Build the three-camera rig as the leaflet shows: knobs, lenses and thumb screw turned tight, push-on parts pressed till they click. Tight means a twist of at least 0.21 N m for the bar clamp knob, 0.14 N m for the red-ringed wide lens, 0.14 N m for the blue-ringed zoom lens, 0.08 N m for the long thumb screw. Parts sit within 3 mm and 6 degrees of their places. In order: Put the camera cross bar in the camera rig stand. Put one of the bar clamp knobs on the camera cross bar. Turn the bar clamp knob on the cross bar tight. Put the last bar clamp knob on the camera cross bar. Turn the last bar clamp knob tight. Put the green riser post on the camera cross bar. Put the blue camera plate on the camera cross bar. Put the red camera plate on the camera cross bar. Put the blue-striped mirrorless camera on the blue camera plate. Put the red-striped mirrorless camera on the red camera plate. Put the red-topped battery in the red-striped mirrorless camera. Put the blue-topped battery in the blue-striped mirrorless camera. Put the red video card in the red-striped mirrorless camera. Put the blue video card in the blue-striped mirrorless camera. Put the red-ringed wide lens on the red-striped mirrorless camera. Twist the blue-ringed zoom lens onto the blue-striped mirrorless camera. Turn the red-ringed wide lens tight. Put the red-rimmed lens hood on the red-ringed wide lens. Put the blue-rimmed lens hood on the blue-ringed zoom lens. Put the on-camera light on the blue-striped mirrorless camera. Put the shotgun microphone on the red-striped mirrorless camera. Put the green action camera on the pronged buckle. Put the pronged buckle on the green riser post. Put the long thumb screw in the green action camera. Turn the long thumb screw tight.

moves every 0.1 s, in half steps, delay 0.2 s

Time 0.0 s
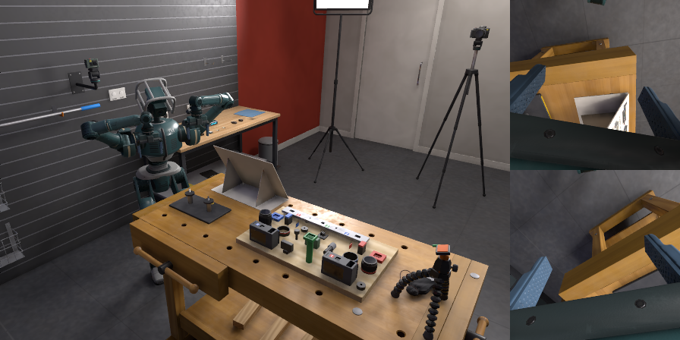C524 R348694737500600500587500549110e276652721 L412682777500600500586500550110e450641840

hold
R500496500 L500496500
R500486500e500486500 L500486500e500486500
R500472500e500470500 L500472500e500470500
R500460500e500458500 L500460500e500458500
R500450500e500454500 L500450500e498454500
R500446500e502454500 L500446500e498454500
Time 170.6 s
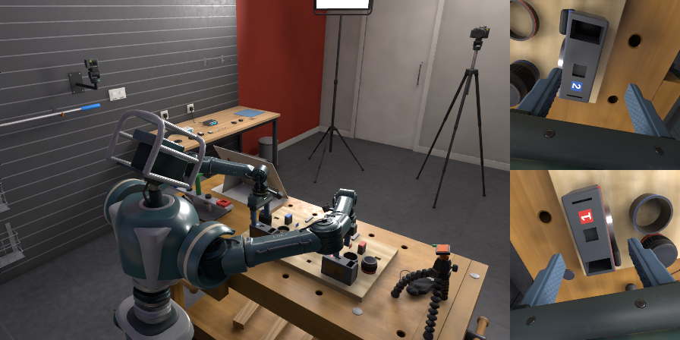C524 R577711529501600499563500578074e547648462 L502711584500600501438501422074e429649595

R500562500 L509564508
R500546500 L502548502
R500526500 L500528500
R500510500
hold
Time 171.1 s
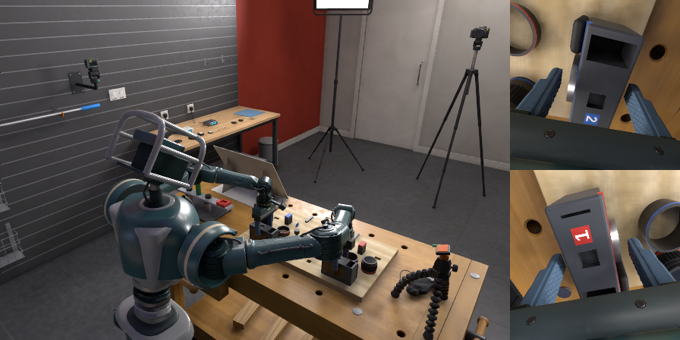C524 R577727529501600499562500578074e547655463 L506727588499600501438500422074e433659593

L500500500
R500500500500500500460 L500500502500500500460
R500500500500500500460 L500500502500500500460
R500500500500500500460 L500500500500500500460
R500500500500500500460 L500500500500500500460
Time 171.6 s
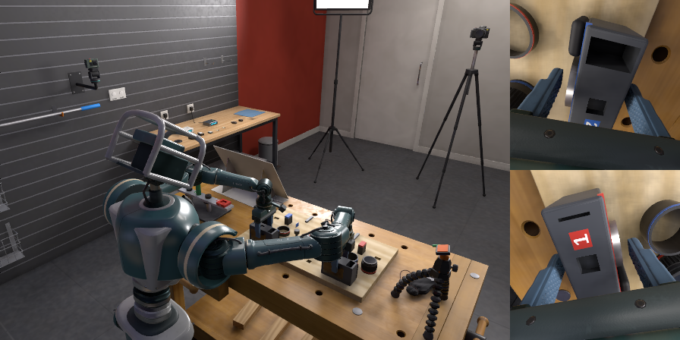C524 R577727529501600499562500578073e547655463 L506728588499600501438501422068e433659593

R500500500500500500460 L500500500500500500490
R500500500500500500490 L500500500500500500490
R500500500500500500490 L500500500500500500490
R500500500500500500490
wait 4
R500486500 L500488500
R500470498 L500472498
R501446494 L501446492
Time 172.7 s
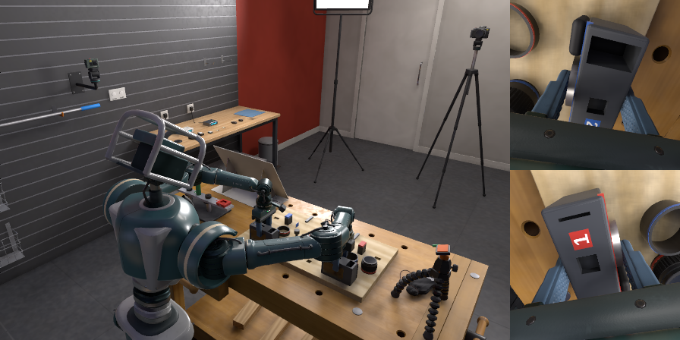C524 R577727529501600499562500578056e547655463 L506728588499600501438501422056e433659593

R503428482500498500500 L499430480500498500500
R509424457500494500500 L500430451500494500500
R516434428500490500500 L502442423500492500500
R519442408500488500500 L504450399500492500500
R520444400500488500500e491480416 L501454393500490500500
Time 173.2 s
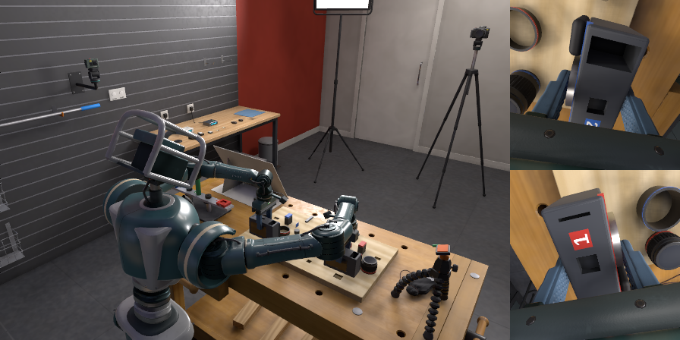C524 R579713524501600499560500580056e547650458 L506714582499600501440500420056e433652593

R520446404500488500500 L500454391500488500500
R518450414500488500500 L501456393500490500500
R512464439500490500500 L502460399500490500500
R507480467 L500464411498492500500
R502490488 L500474439498494500500
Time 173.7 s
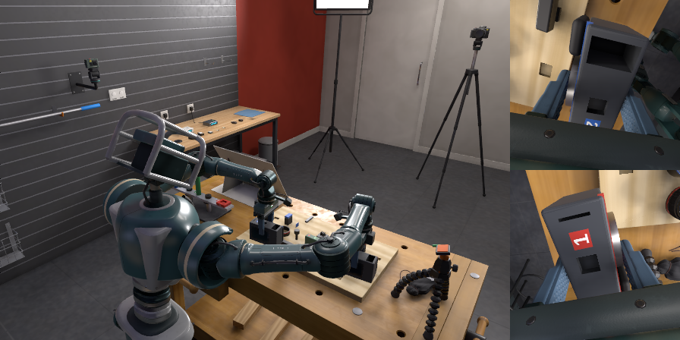C524 R584700499501600500551499586056e545646435 L508702552500600502448501415056e441644584

L499484467
L500492488500498500500
R500498500
hold
hold
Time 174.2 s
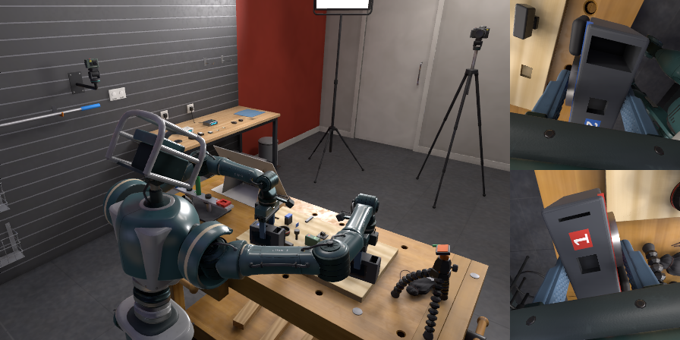C524 R585699497501600500550500586056e544646434 L508699543500600501451501413056e444642580

hold
hold
R498496500 L498498502
hold
hold
R498496500 L498496500
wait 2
B500501500
B499503500
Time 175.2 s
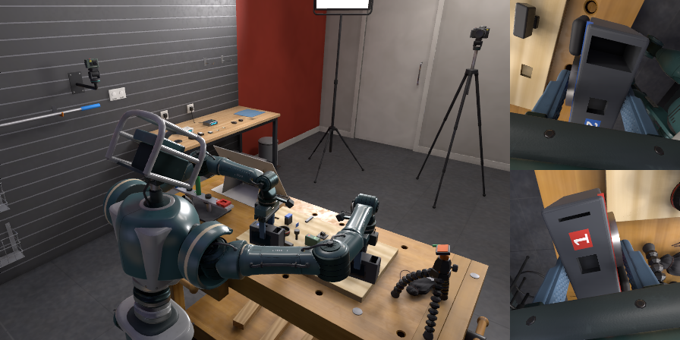C524 R584699497501600500550500586056e544646434 L508699543500600501451501413056e444642580

B498505500
B497508499
B497511499
B496515499
B495518499
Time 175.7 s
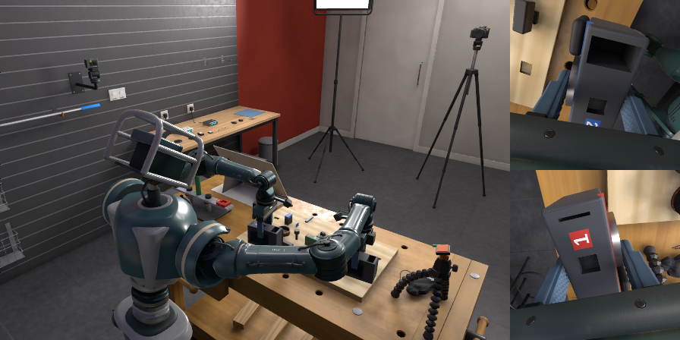C524 R582699498501600500550500586056e543646435 L505699544500600501451501413056e442642581

B494520498
B493522498
B493524498
B492526498
B491529497
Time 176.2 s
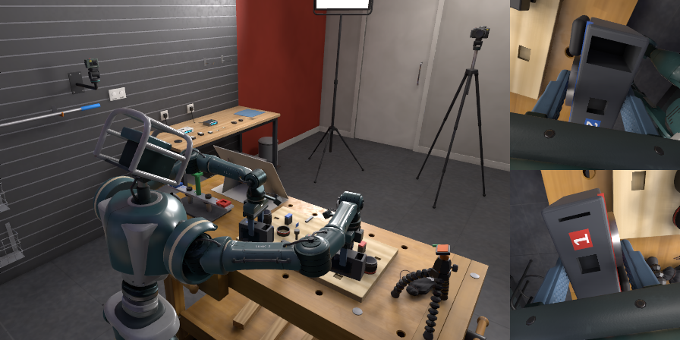C524 R573699502501600500551500586056e533646438 L496699548500600501450501413056e434642585

B490531497
B490533497
B490535497
B490537497
B489538497
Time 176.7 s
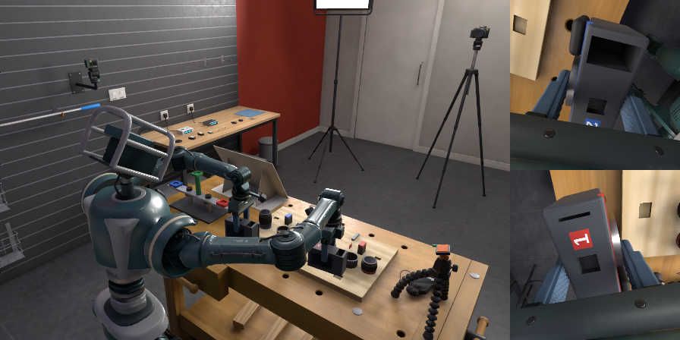C524 R558699508501600500552500586056e519646444 L482699555500600501449501414056e420642592

B488539497
B488540496
B488540496
B488541497
B488541497
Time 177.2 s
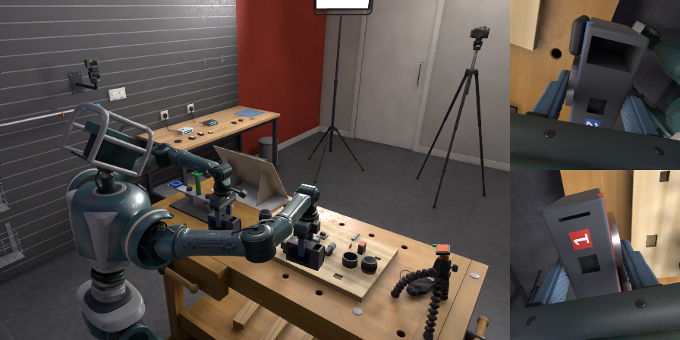C524 R539699515501600500553500585056e500646452 L464699564500600501448501414056e403642602

B487542497
B487541496
B488541496
B488541496
B488540497
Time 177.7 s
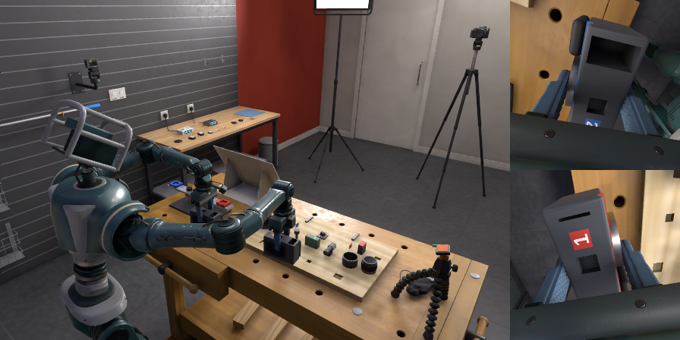C524 R519699524501600500554500584056e479646461 L445699573500600501447501415056e384642612

B488539497
B489537497
B490536497
B490536497
B490534497
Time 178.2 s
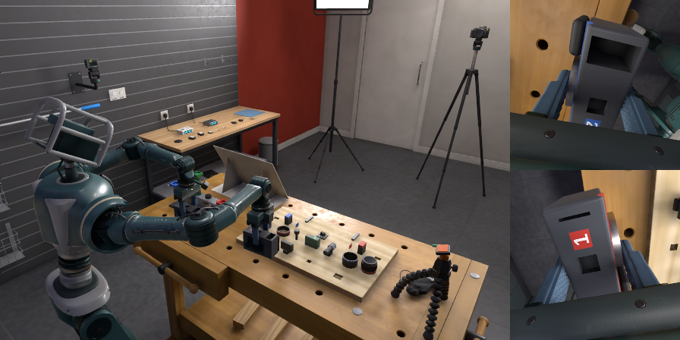C524 R501699532501600500555500584056e459646470 L427699582500600501446501416056e366642622

B490532497
B491530498
B492527498
B493524498
B493522498
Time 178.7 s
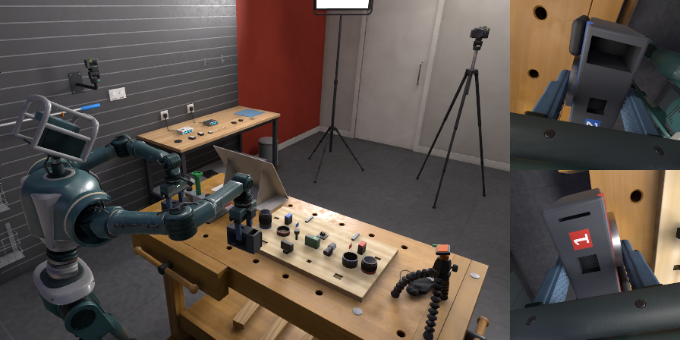C524 R486699539501600499556500583056e443646478 L412699590500600501445501416056e352642631

B494520498
B495517498
B496515499
B496512499
B497509499
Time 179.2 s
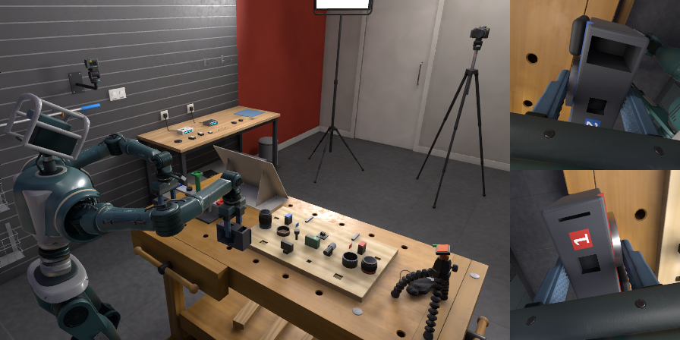C524 R476699544501600499556500583056e433646483 L403699595500600501445501417056e342642636

B498506499
hold
B500502500
B502504500
B504508499
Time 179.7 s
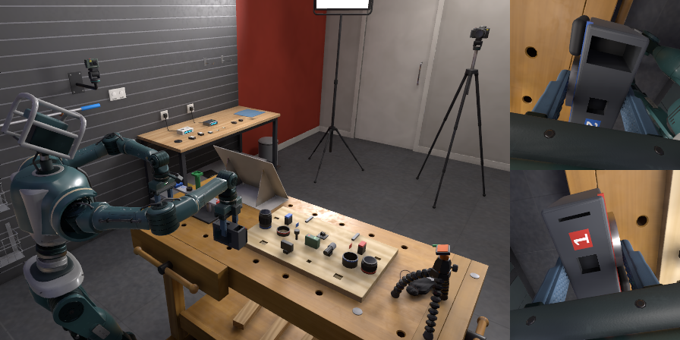C524 R473699545501600499556500583056e429646485 L400699597500600501445501417056e339642638

B506512499
B507516498
B509519498
B511522497
B513526497
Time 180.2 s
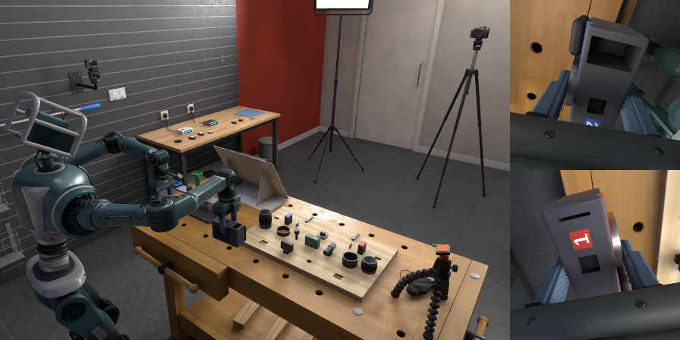C524 R471699551501600500557500582056e426647491 L398699603500600501444501417056e337642645

B514529497
B515532496
B516534496
B517535496
B518537496
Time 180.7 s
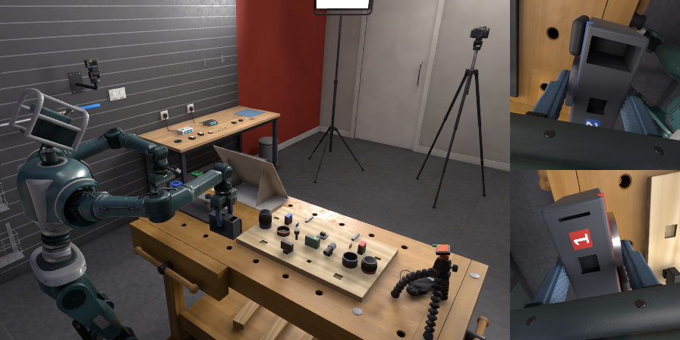C524 R467699564501600499558500582056e422646502 L394699616500600501443501418056e334642657

B518539495
B519540495
B519540495
B520541495
B520541495
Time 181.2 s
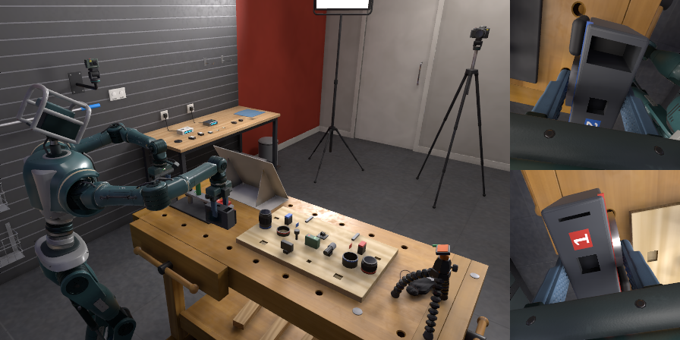C524 R460699582501600499559500581056e415647521 L389699636500600501442501419056e330642677

B519540496
B519539496
B518538496
B518537495
B516535496
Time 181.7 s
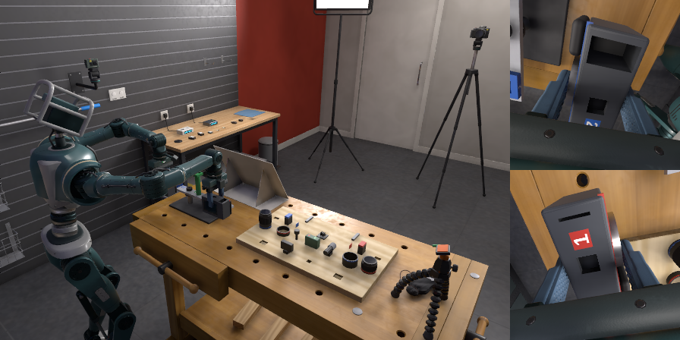C524 R454699602501600499560500580056e408646542 L384699657500600501441501420056e325642699

B515532496
B514529496
B513527496
B512524497
B510521498
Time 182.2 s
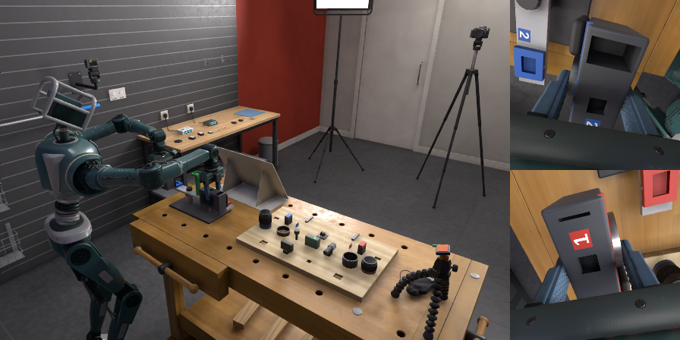C524 R449699617501600499562500579056e402646559 L380699673500600501439501420056e322642717

B508517498
B506514499
B505510499
B503506499
hold
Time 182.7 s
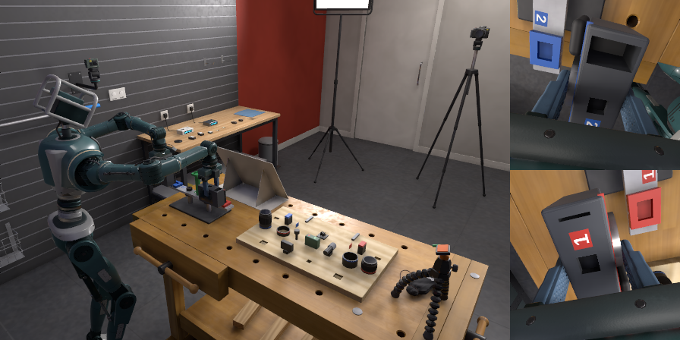C524 R447699627501600499562500578056e398646569 L378699683500600501439501421056e320642728

hold
hold
hold
hold
R510498516 L510498516
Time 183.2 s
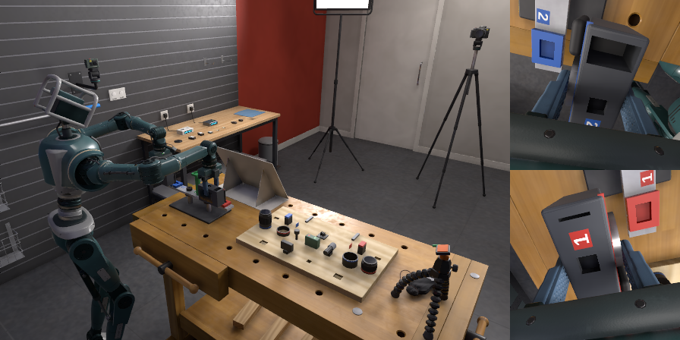C524 R447699627501600499562500578056e398646570 L378699684500600501439501421056e319642730

R523500534 L523500534
R541504561 L541506561
R552508577500498500500 L552510577
R547518573 L548520569
R536526552 L533528548
